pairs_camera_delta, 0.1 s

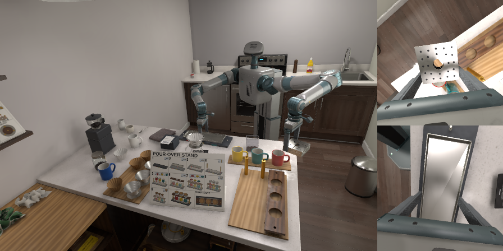R 129 80 1785, 12 87 47, -43 47 -77, 117. L 604 116 1275, 10 89 45, -74 36 -56, 108. Base. Camera 923, -10 -89 -45

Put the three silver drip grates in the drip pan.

R: position x=+1 y=+3 z=+2 rotation rx=-1.8 ry=-0.3 rz=+1.1 grip=-10 | L: position x=-1 y=-1 z=+0 rotation rx=-0.2 ry=+0.1 rz=-0.2 grip=-10 | base forward=+0 left=+0 turn_left=+0.0
